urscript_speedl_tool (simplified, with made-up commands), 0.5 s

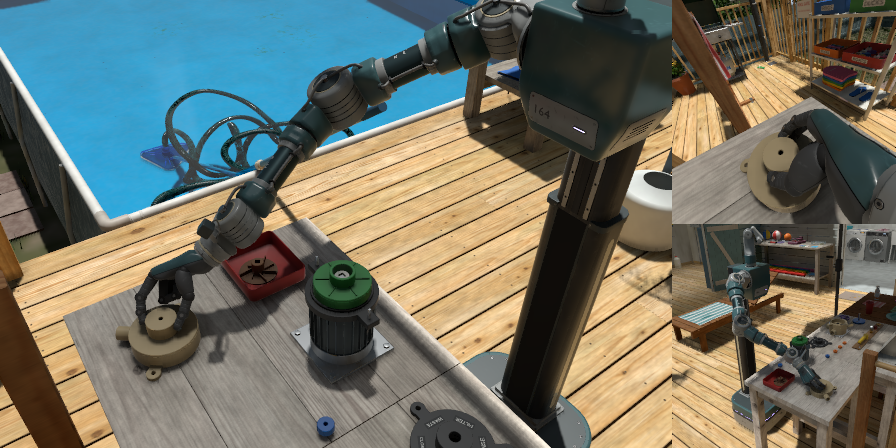R -314 800 738, -16 70 -70, -97 0 23, 48, tips 15 15 124, 24 77 125, 6 79 125, -10 42 56, -22 42 51. Base. Camera 856, 0 62 79, 100 0 0

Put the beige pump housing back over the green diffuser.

speedl(in_tool([0.101, -0.044, -0.113, 0.08, 0.00, -0.07]), a=5)
rq_move(169)
set_thumb([0.004, 0.022, -0.014])
set_index([-0.001, -0.010, -0.004])
set_middle([0.001, -0.012, -0.006])
set_ring([-0.002, 0.001, 0.000])
set_little([0.000, 0.000, 0.000])
set_base([0.000, 0.000, 0.000])
